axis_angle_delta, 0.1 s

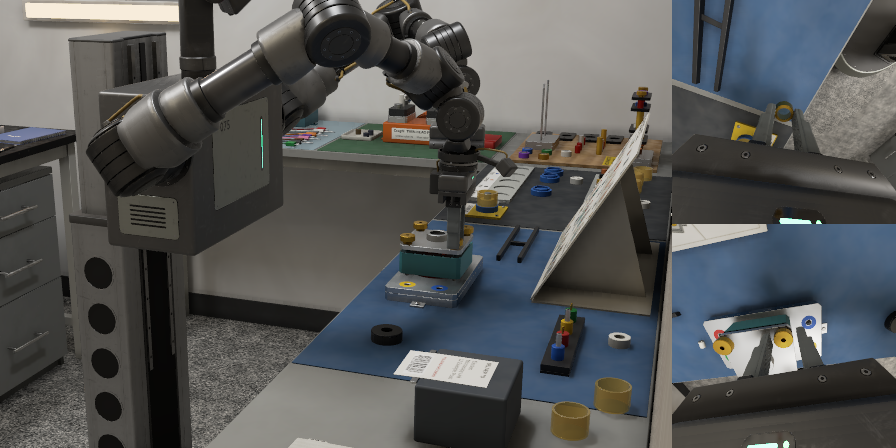R 525 17 100, -1 0 -100, 10 -100 0, 35. L 426 392 106, 0 0 -100, -98 -20 0, 25. Base. Camera 908 -1486 566, -36 89 -28, 93 37 0

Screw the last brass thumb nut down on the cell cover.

right position: 0.0 0.0 0.0; rotation: 0.01 -0.01 1.00 31.1
left position: 0.0 0.0 0.0; gripper: 2.1
base: 0.0 0.0 0.0
